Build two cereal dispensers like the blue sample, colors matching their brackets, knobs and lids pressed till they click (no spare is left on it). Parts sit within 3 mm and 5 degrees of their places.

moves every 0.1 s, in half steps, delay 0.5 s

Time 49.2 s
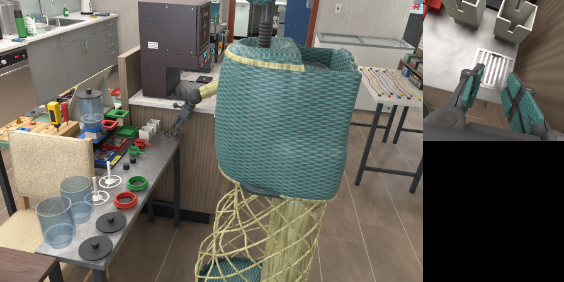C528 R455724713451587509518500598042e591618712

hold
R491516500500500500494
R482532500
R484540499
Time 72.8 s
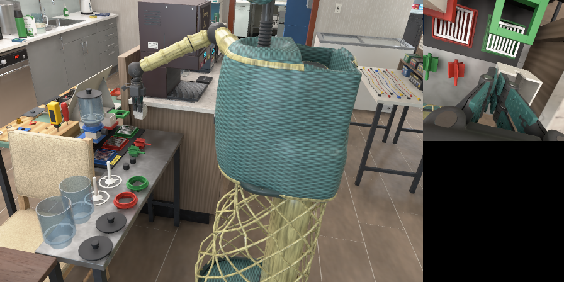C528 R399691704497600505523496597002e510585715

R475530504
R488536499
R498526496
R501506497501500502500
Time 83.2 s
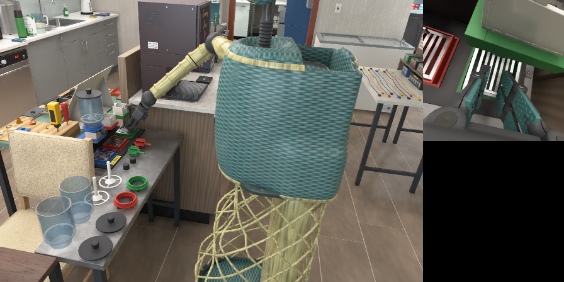C528 R388725711447584514519496598023e510599716

R500500500500500500500
hold
hold
hold
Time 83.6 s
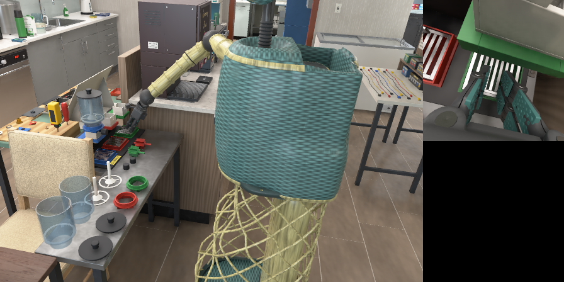C528 R387726711451586510519499598023e506597714

hold
R496500497
hold
R498502496500500500510
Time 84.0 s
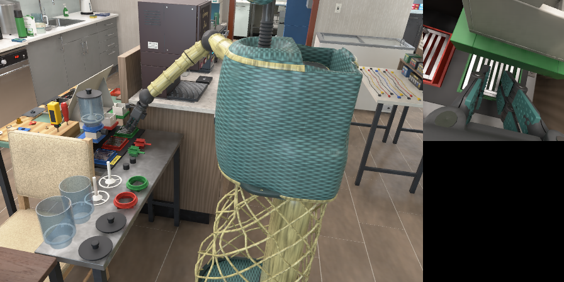C528 R387726712452587509519500598023e505596714

hold
R500500500
hold
hold
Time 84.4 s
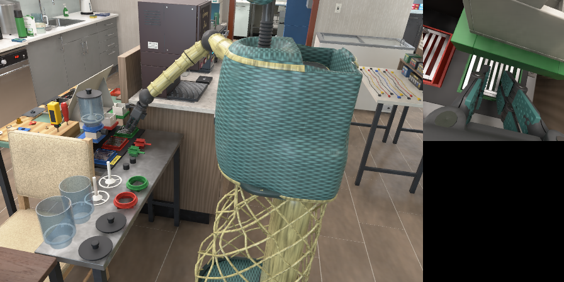C528 R387726712452587509519500598023e505596714

hold
R513484495
R529468491500500500504
R549456486500498496500e569498520
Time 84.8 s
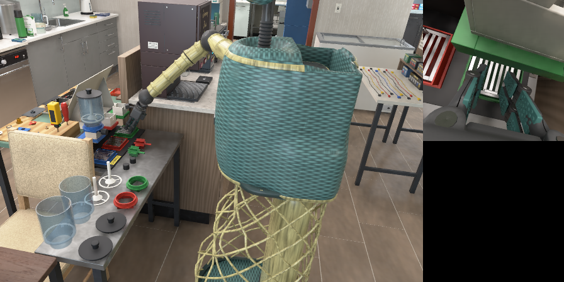C528 R386726711452587509519500598033e504597714

R561454475499498489509
R555462454497496481500
R539470432496494475511
R530474410495492464500
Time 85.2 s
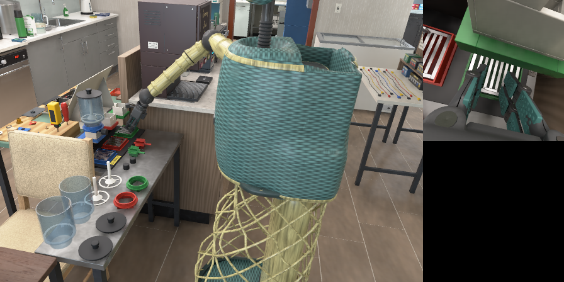C528 R388725711452587509519500598033e506596714

R531472394494492458507
R530472392495492460500e437464479
R525480406496494466500e439472478
R517496428497494472500e442486480
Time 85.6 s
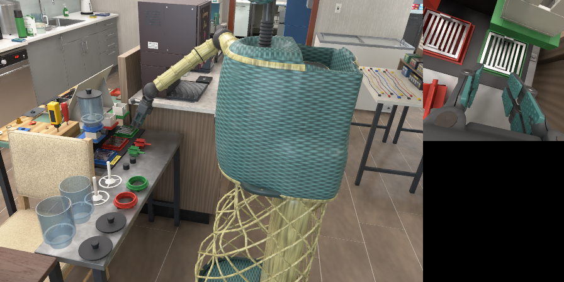C528 R400716704460592507517500599049e519595718

R510514450496496479500e445494481
R507538474496498484500
R504548491497498490500
R501532497499498494500
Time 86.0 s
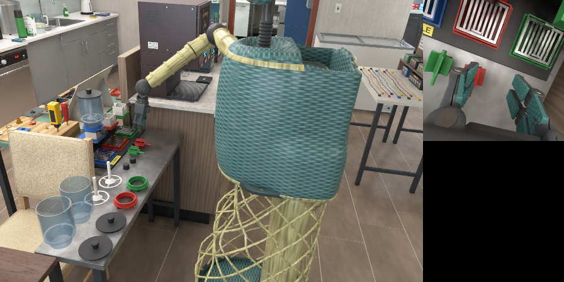C528 R406711684486599502512499599062e511588715

R500508496
hold
hold
R499514498499500503480
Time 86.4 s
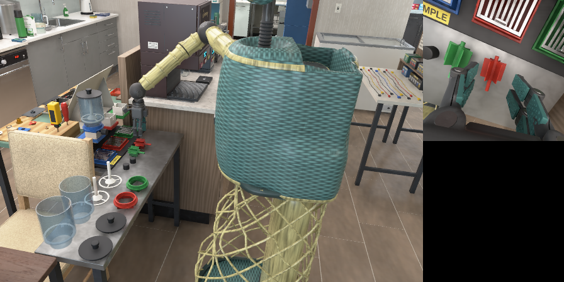C528 R408716675500600500509500600062e500586711

R496530497
R499534498500502500500
R501530497
R501518497e492512497
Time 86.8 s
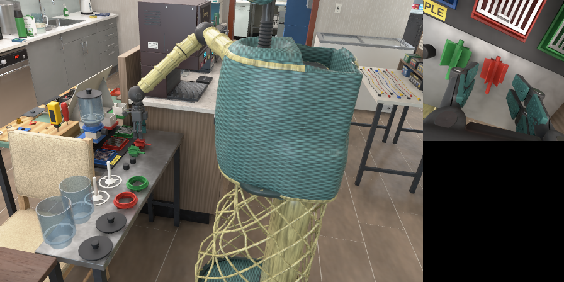C528 R408718674501600500508500600062e496587710

hold
hold
R500498500500500500493
hold
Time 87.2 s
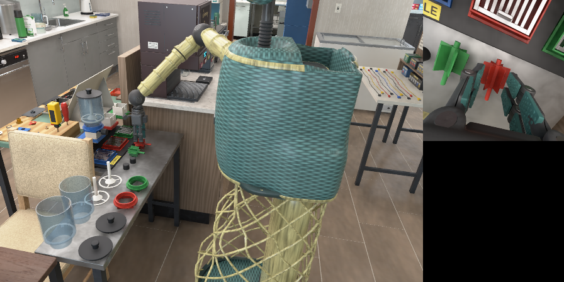C528 R408724674501600500509500600042e493588709

hold
hold
R502498499500500500465
hold
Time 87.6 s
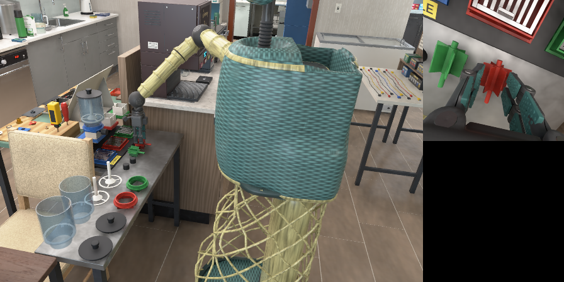C528 R408726674501600500509500600042e492590708

hold
hold
hold
hold
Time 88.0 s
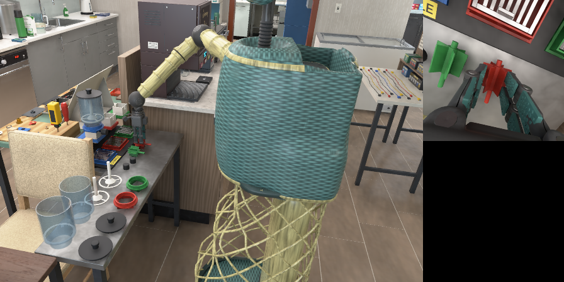C528 R408726674501600499509500600032e492590708

R499474498
R495444498
R483416498500502500500e530472509
R470400498500504500500e520468503
R454390499500504500500e508466498
R444388497502504499500e495460491
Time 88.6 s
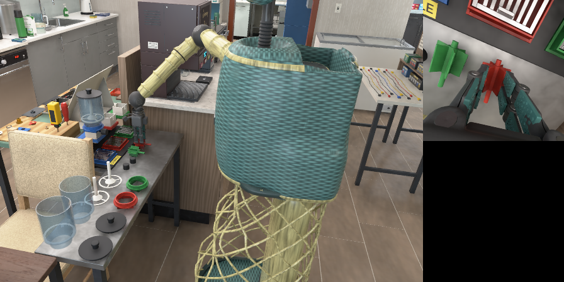C528 R408725674501600499509500600029e492590708

R438388498502506499500e484462486
R436390499500506500500
R428396501500506500500
R418408502
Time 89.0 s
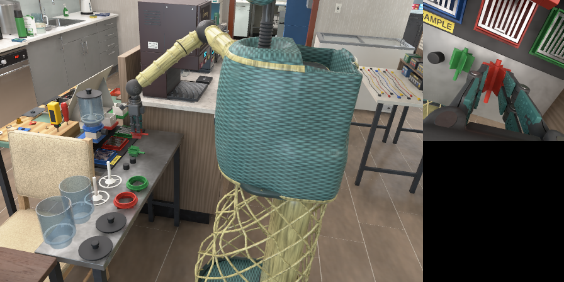C528 R403707674500600499511501599029e497584710

R409428502500504500500e438476463
R408450505500506500500e435488462
R424480506e442500467
R444504504
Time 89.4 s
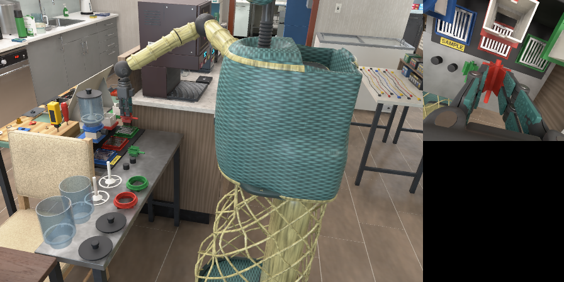C528 R390683674500600499515501599029e496576708

R468528503501502502500
R486540503
R496530500
hold
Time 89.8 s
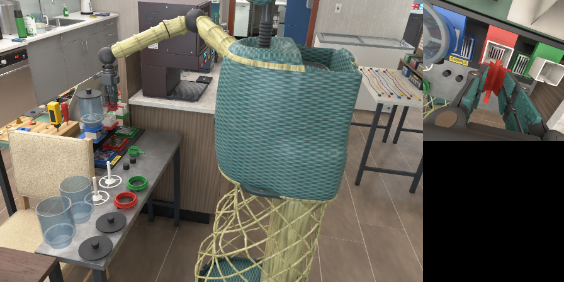C528 R371669675500600499518501598029e484570700

hold
hold
hold
R504502498
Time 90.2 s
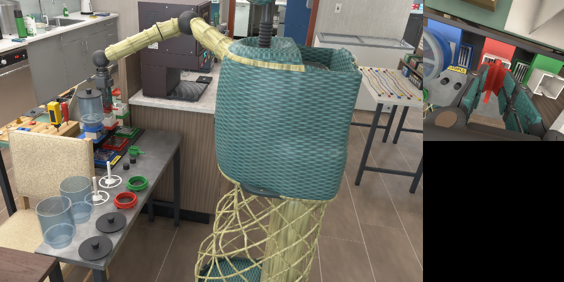C528 R365675676500600499519501598029e475572695

R504506500
R504510498
R502512499
R501520497
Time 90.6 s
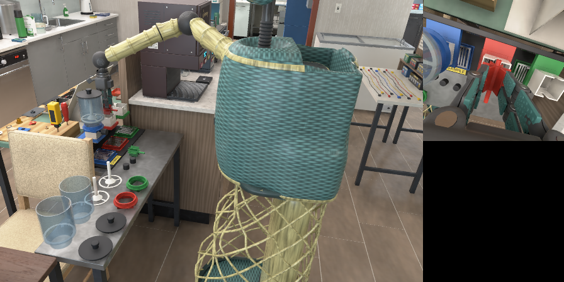C528 R365676676500600499519501598029e475573695

R499528498e493516499
R500534500e491522500
R502534499
R504528498
